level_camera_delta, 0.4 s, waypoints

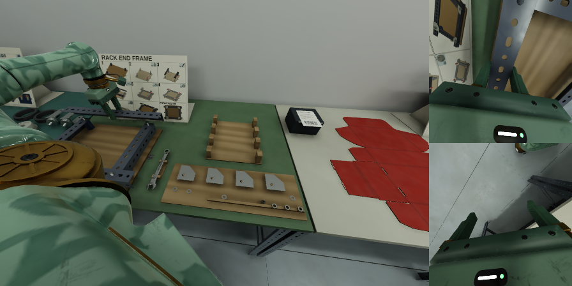R 487 241 -225, 1 100 -1, -74 1 67, 110. L -419 349 514, 0 100 1, -12 1 -99, 40. Base. Head 42 46. Camera 449, 0 72 70, 100 0 0

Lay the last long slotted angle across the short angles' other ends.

R500500499 L499513496500500500461 B500500500 E499500
